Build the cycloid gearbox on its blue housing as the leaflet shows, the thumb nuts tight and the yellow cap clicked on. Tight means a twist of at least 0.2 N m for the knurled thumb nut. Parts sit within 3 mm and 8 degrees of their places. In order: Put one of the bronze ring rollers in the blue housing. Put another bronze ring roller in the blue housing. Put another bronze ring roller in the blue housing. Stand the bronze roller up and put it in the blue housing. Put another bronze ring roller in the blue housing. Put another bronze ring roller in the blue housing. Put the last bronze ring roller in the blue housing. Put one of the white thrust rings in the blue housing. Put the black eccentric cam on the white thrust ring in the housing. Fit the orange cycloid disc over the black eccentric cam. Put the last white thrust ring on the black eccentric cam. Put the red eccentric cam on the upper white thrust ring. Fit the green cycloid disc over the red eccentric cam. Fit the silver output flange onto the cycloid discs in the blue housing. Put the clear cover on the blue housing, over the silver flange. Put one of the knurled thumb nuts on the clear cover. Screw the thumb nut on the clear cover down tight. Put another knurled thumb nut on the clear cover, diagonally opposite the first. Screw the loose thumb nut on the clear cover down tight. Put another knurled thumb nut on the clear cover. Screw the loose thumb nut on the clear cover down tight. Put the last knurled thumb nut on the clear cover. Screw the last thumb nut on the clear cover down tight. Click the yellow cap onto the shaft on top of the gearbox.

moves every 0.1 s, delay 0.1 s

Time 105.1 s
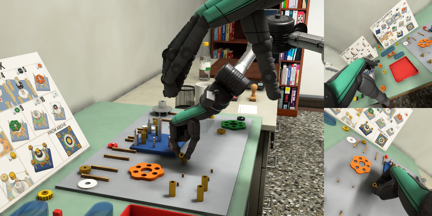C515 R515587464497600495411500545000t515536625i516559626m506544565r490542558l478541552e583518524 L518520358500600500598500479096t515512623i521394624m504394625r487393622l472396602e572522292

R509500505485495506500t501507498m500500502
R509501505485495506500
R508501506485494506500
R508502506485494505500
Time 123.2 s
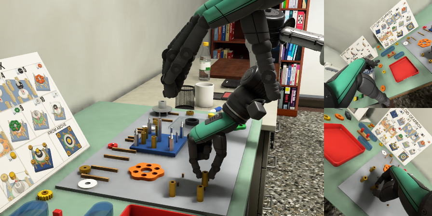C515 R524583433501600500401501511003t516533624i516558626m506544565r490541559l479541553e571513510 L518520358500600500598500479096t515512623i521394624m504394625r487393622l472396602e572522292

R488478534500508500500
R485482543500509500500
R483484547500510500500
R483484547500510500500
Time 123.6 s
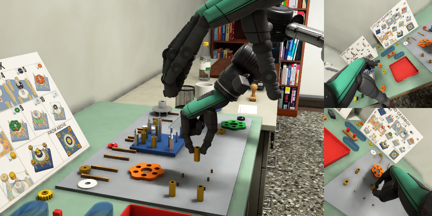C515 R520574446501600499402501521003t516533624i516558626m506545565r490541559l479541553e579510518 L518520358500600500598500479096t515512623i521394624m504394625r487393622l472396602e572521292

R483484547500510500500t500508497i501492497r500501499
R483484547501510500500t500507498i501494498
R483485547501510500500i501493498
R484486545500510500500t501507498
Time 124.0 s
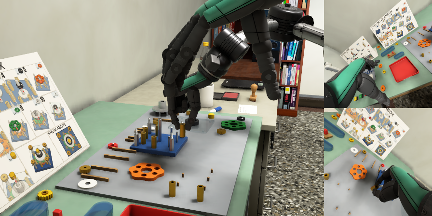C515 R512568466501600499406501535003t515533624i516557626m506545565r490542558l479541553e588511525 L518520358500600500598500479096t515512623i521394624m504394625r487393622l472396602e572521292

R486492539500508500500i501494498e511500507
R489500532501506500500e507501505
R493514519501504500500i501493497e502503502
R497526507t501506499i501493498
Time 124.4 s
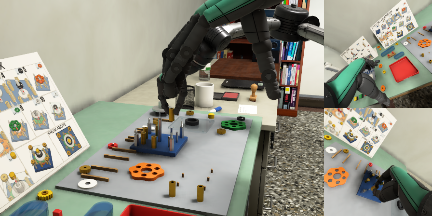C515 R507564483501600499411501546003t515534624i516558626m506545565r490542558l479541553e593511528 L518520359500600500598500479096t515512623i521394624m504394625r487393622l472396602e572521292

R499524501
R501517500
R501508500
hold
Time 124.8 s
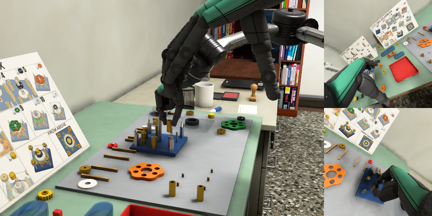C515 R506574485501600500412501547003t515533625i516557626m506545565r490542558l479541553e593514529 L518520358500600500598500479096t515512623i521394624m504394625r487393622l472396602e572521292

hold
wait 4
R500501500500501501500
R500502499500501502500
R500504499500500502500
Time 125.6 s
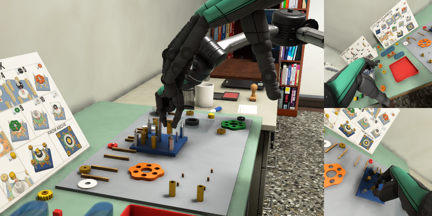C515 R506575485500600500412500548003t515533625i516557626m506545565r490542558l479541553e593514529 L518520358500600500598500479096t515512623i521394624m504394625r487393622l472396602e572521292

R500505499
R500505500
R500505500
R500506500
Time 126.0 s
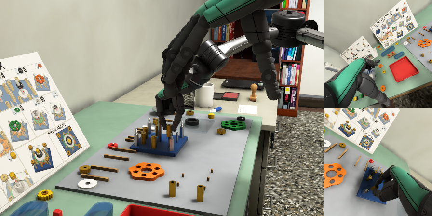C515 R506577485499600500412499548003t515533625i516557626m506545565r490542558l479541553e592515529 L518520358500600500598500479096t515512623i521394624m504394625r487393622l472396602e572521292

R500506500
R500505500
R500505500
R500505500t502507498i501494498
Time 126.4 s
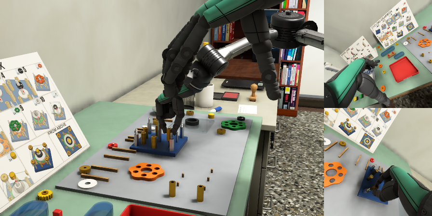C515 R506579485499600500412499548003t515533625i516557626m506545565r490542558l479541553e592516529 L518520358500600500598500479096t515512623i521394624m504394625r487393622l472396602e572521292

R500505500
R500505500
R500506500
R500506500
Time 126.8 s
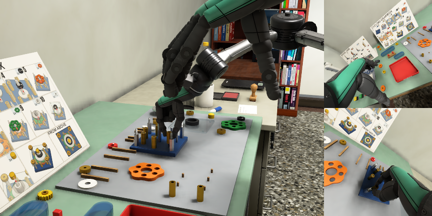C515 R506582485499600500412499548003t516533625i516557626m506545565r490542558l479541553e592517529 L518520358500600500598500479096t515512623i521394624m504394625r487393622l472396602e572521292

R500506500
R500504500
hold
hold
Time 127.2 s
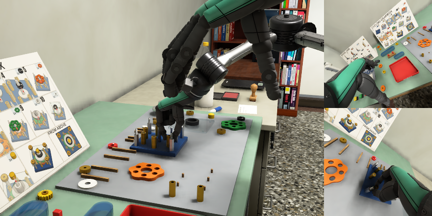C515 R506584485499600500412499548003t516533624i516557626m506545565r490542558l479541553e591518529 L518520358500600500598500479096t515512623i521394624m504394625r487393622l472396602e572521292

R500499500t501506499i501496499
R500498500t500502500i500499500
R500499500t500499500i500501500
R500499500t500499500i500501500
R500491500t500498500i499502500
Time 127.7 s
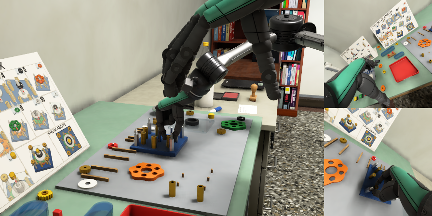C515 R506584485499600500412499548004t515532625i516558626m506545565r490542558l479541553e591518529 L518520358500600500598500479096t515512623i521394624m504394625r487393622l472396602e572521292

R500480499t500498500i499503500
R501469498t500497500
R501465495t500499500m500500502r500500502l500500502
R501475483500499500500t500495500i500507500r500499504
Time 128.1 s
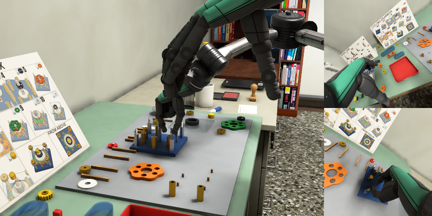C515 R506576485498600500412499548008t515530625i515560626m506545565r490542558l479541553e592516529 L518520358500600500598500479096t515512623i521394624m504394625r487393622l472396602e572521292

R501489469500498500500t500497500m500498505l501498503e484489487
R501500458500498499500m500499505r500500504l501498503e476490481
R501504451500498499500m500500503r499500503l500498503
R501507448500497499500m500500502r500500502l500500502
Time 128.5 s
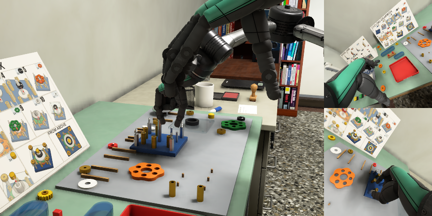C515 R506570473499600500411499546014t515526625i516567626m506543570r490541562l479539556e587511524 L518520359500600500598500479096t515512623i521394624m504394625r487393622l472396602e572522292

R501507448500497500500m500500502r500500502l500500502
R502507448500497500500m500500502r500500502
R502507448500497500500m500500502
R502507450500497500500m500500502r500499501
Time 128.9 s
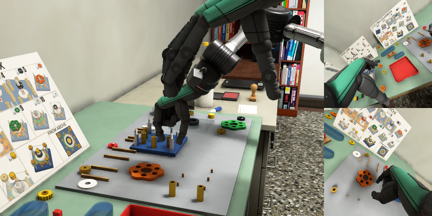C515 R506573451500600500409500542015t515526625i516568626m506543572r490541565l479539559e574510512 L518520358500600500598500479096t515512623i521394624m504394625r487393622l472396602e572522292

R502507452499497500500e479498465
R501507460499498500500e483500469
R501509469
R501512482500499500500
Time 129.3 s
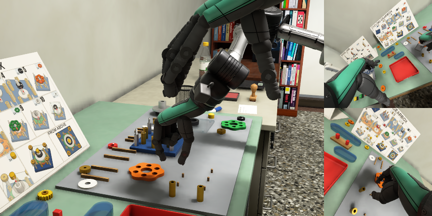C515 R506576431500600500408500539015t515526625i516568626m507543574r490540566l479538559e564510498 L518520358500600500598500479096t515512623i521394624m504394625r487393622l472396602e572522292

R501511492
R500507498
hold
hold
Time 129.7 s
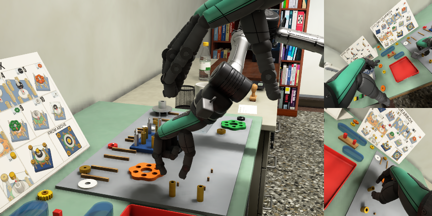C515 R506581426500600500408500538015t515526625i516568626m507543574r490540566l479538559e561513494 L518520358500600500598500479096t515512623i521394624m504394625r487393622l472396602e572522292

hold
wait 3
R501507500
R502515500
R501517500
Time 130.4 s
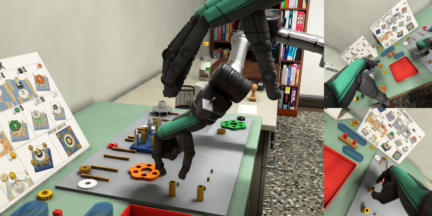C515 R506582426500600500408500538015t515526625i516568626m507543574r490540566l479538559e561513494 L518520358500600500598500479096t515512623i521394624m504394625r487393622l472396602e572522292

R500513501
R500507500
R501502500
hold
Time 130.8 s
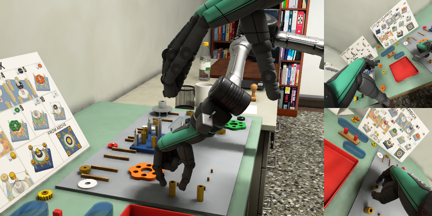C515 R507587426500600500408500538015t515526625i516568626m507543574r490540566l479538559e560516493 L518520358500600500598500479096t515512623i521394624m504394625r487393622l472396602e572522292

Rt500505500i500496500
Rt500507500i500493500
hold
Rt500506499i500493499
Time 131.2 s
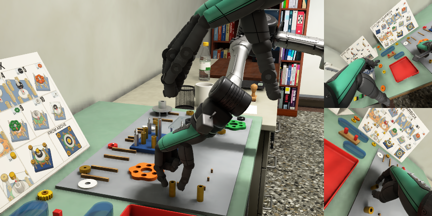C515 R507587426500600500408500538008t515531625i516563626m507543574r490540566l479538559e561516493 L518520358500600500598500479096t515512623i521394624m504394625r487393622l472396602e572522292

Rt500506500i501493500
Ri501494500
Rt500503499i500496499
R500500500500500499500t501508496i501491496m500500498r500501498l500501499
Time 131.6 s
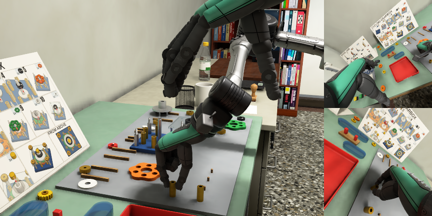C515 R507587426500600500408500538002t515534626i516559627m506543574r490540566l479538559e561516493 L518520358500600500598500479096t515512623i521394624m504394625r487393622l472396602e572522292

Rt501514494i502486494m500500497r500500497l501500497
hold
Rt501515495i502486495m500500497r500500497l501501497
Rm500500497r500500497l501501497
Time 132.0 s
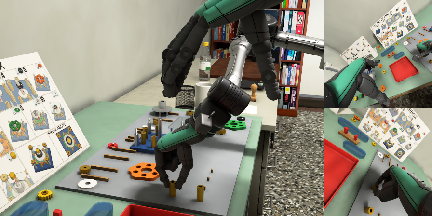C515 R507588426501600500408501538001t515535624i516558625m507543571r490540563l479539556e560516493 L518520358500600500598500479096t515512623i521394624m504394625r487393622l472396602e572522292

Rm500500497
Rt502514496m500500497r500500497l500500498
hold
R501498500m500500497r500501497l500500498
R501490502
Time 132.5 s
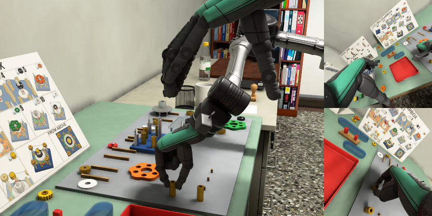C515 R507587426501600500408501538001t515535624i516558625m507544568r490540559l479540553e560516493 L518520358500600500598500479096t515512623i521394624m504394625r487393622l472396602e572522292

R501481507m500500497l500501499
R501477520m500500497r499501498l500501499
R502479534
R503481544
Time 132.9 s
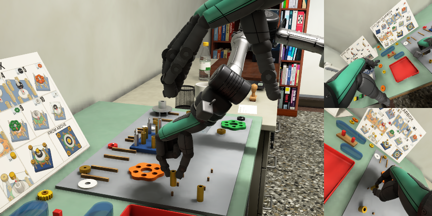C515 R507581430501600500408501538001t515535624i516558626m507544564r490541557l479540552e563513497 L518520358500600500598500479096t515512623i521394624m504394625r487393622l472396602e572522292

R502482549500501500500m500501499r500502499l500501499
R502482551
R503482551500501500500
R503482550
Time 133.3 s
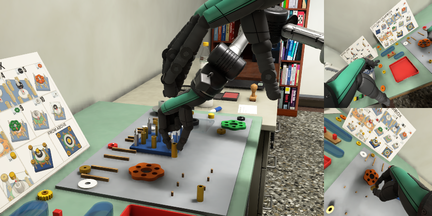C515 R508573450500600499408500539001t515535624i516558626m507545563r490543556l478541551e574510513 L518520359500600500598500479096t515512623i521394624m504394625r487393622l472396602e572522292

R503483550500501499500e534499529
R503483551e533500525
R503483550500501500500e534500521
R503484548e531503518
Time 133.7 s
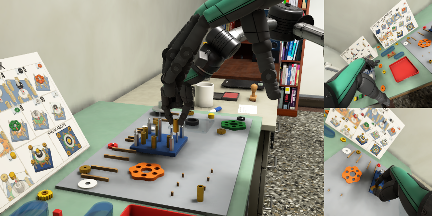C515 R510566471501600499408501540002t515535624i516558626m507545563r490543556l478542550e590510526 L518520359500600500598500479096t515512623i521394624m504394625r487393622l472396602e572521292

R503486545501501500500
R502496537
R502511527
R501524515500501499500
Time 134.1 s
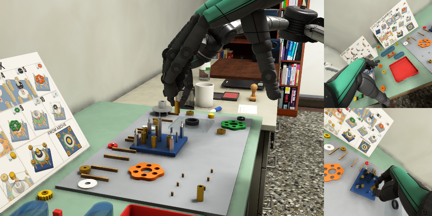C515 R511561490500600499409500541002t515535624i516558626m507545563r490543556l478542550e602512533 L518520359500600500598500479096t515512623i521394624m504394625r487393622l472396602e572521292

R500530505500501500500
R500527500
R500518499
R501508500
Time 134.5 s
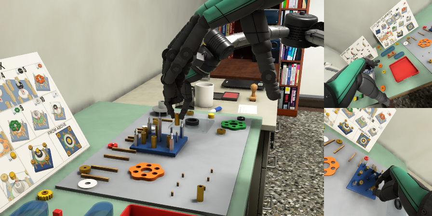C515 R511572494501600499409501542002t515535624i516558626m507545563r490543556l478542550e603517534 L518520358500600500598500479096t515512623i521394624m504394625r487393622l472396602e572521292

hold
hold
hold
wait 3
R500500499501500501500
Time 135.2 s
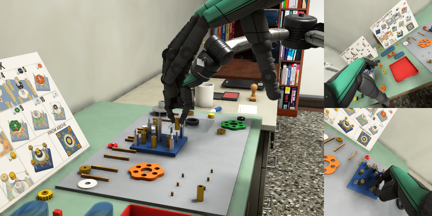C515 R512575494501600499409501542002t515535624i516558626m507545563r490543556l478542550e603518534 L518520358500600500598500479096t515512623i521394624m504394625r487393622l472396602e572521292

R500502498502500502500
R500504498502499502500
R500505500
R500506501
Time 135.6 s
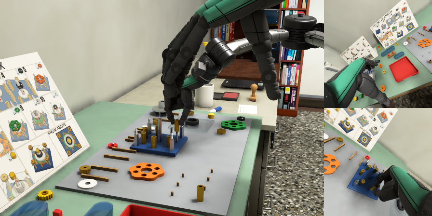C515 R511576493498600502409498541002t515535624i516558626m507545563r490543556l478542550e603518534 L518520358500600500598500479096t515512623i521394624m504394625r487393622l472396602e572521292

R500506500
R500505500
R500505500
R500505500
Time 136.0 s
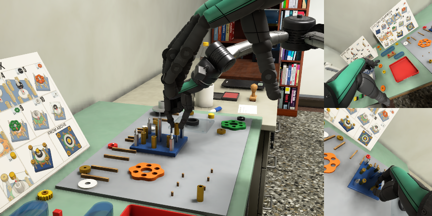C515 R511578494498600502409498541002t515535624i516558626m507545563r490543556l478542550e603519534 L518520358500600500598500479096t515512623i521394624m504394625r487393622l472396602e572521292

R500505500
R500505500
R500505500
R500505500
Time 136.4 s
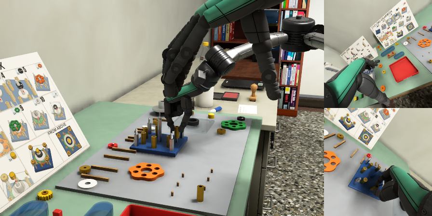C515 R511581494498600502409498541002t515535624i516558626m507545563r490543556l478542550e602520534 L518520358500600500598500479096t515512623i521394624m504394625r487393622l472396602e572521292

R500505500
R500505500
R500506500
R500504500
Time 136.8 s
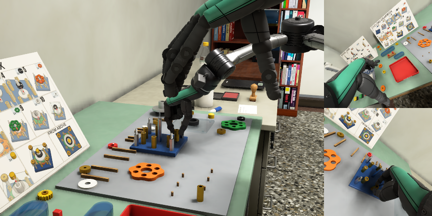C515 R511583494498600501409498541002t515535624i516558625m507545563r490543556l478542550e602520534 L518520358500600500598500479096t515512623i521394624m504394625r487393622l472396602e572521292

R500502500
R500500500
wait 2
R500499500t501507498i501493498
R500498500t500501500i500499500
R500499500t500499500i500501500
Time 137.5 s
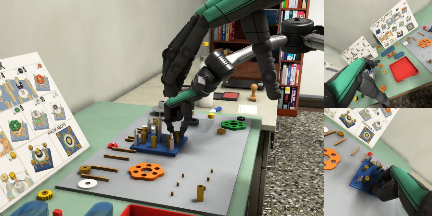C515 R511584494498600502409498541002t515534624i516558626m507545563r490543556l478542550e602521534 L518520358500600500598500479096t515512623i521394624m504394625r487393622l472396602e572521292

R500498500t500498500i500501500
R500490500t500498500i500502500e500493499
R500478500t500498500i499503500
R501466499t500498500
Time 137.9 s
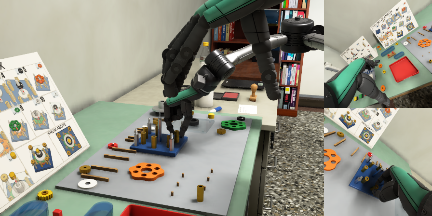C515 R511582494498600501409498541005t515532625i516560626m507545563r490543556l478542550e602519534 L518520359500600500598500479096t515512623i521394624m504394625r487393622l472396602e572522292

R501460497t500499500m500499504r500498504l500499503
R503469486t500495500i499506500r500499503
R504483472500500499500i500506500m499499508r500498507l501498506
R505496458r500500504l500499503
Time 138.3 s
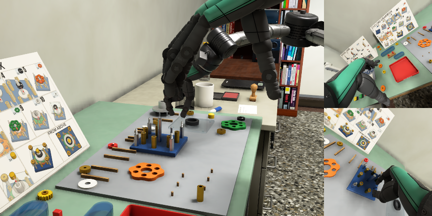C515 R512568491498600501409498541009t515530625i515563626m507544565r490542558l478541553e603515534 L518520359500600500598500479096t515512623i521394624m504394625r487393622l472396602e572522292

R507504450500499499500r500500504e472489484
R508508447m500500502r500500502l500500502e469490480
R508508446499499500500m500500502r500500502e467493477
R508509446m500500502e466493473
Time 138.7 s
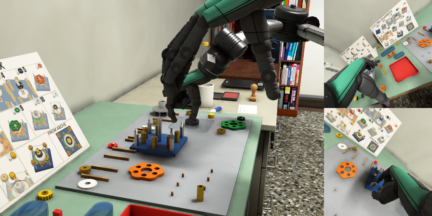C515 R514569472499600502409498540015t515526625i515568626m506543571r490542563l478540556e591511527 L518520358500600500598500479096t515512623i521394624m504394625r487393622l472396602e572521292

R508509446499499499500m500500502r500500502l500500502
R508508446m500500502r500499501
R508508446499499500500r500499501
R508508446499499500500r500499501l501500501
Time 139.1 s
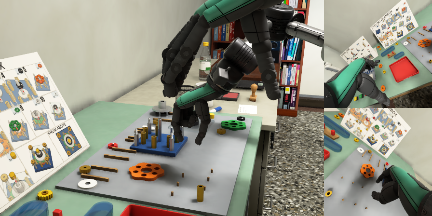C515 R517572448500600501408500540015t515526625i515568626m506543573r490541565l478539559e576509515 L518520358500600500598500479096t515512623i521394624m504394625r487393622l472396602e572521292

R508508449
R507509457499499500500
R505510466
R503511479
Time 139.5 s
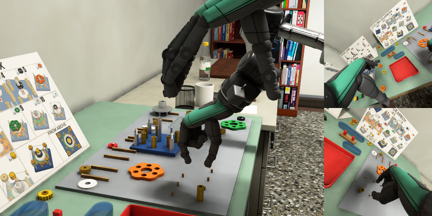C515 R520576427500600500408500538015t515526625i515568626m506543574r490540566l479539560e565510499 L518520358500600500598500479096t515512623i521394624m504394625r487393622l472396602e572521292

R502512490
R501508497
hold
hold
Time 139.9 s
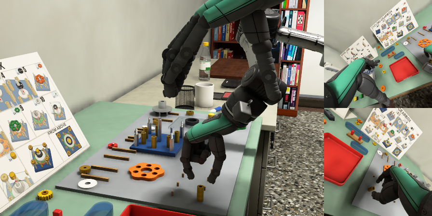C515 R521581421500600500408500538015t515526625i515568626m506543574r490540566l479539560e561512493 L518520358500600500598500479096t515512623i521394624m504394625r487393622l472396602e572521292

hold
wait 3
R500508501500500499500
R500515502
R500517501
